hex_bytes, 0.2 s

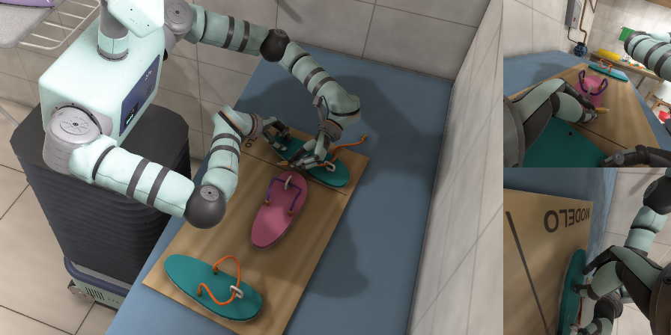R 123 1042 930, 72 64 -28, 36 0 93, 13, tips 12 20 104, 13 55 104, 6 36 61. L 132 1021 843, -87 47 -17, -19 1 98, 0, tips 12 -32 105, 13 -47 106, 6 -37 56. Base. Camera 1874, 2 78 63, 100 -3 0

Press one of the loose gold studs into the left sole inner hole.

800800800800800800D248008008008008008008008008008038027F9800800800FFF800800800800800800800800800800800800
